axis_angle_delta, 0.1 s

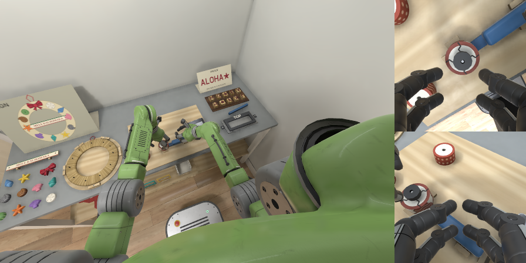R 540 -73 92, 54 47 -70, 66 -75 0, 6, tips 18 -11 147, 18 11 146, -18 11 147, -18 -11 147. L 512 52 100, 0 0 -100, -56 -83 0, 43, tips 18 30 146, 18 -30 146, -18 -30 146, -18 30 146. Base. Camera 98 -23 820, 50 -17 -85, -33 -94 0

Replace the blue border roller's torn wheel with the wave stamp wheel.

right position: 0.2 -0.2 -1.0; gripper: 0.6; index: 0.0 0.0 0.0; middle: 0.0 0.0 0.0; ring: 0.0 0.0 0.0
left position: 0.2 -0.2 -1.0; rotation: 0.01 0.03 -1.00 3.2; gripper: 2.9; thumb: 0.0 -0.5 -0.1; index: 0.0 0.6 -0.1; middle: 0.0 0.6 -0.1; ring: 0.0 -0.6 -0.1
base: 0.0 0.0 0.0
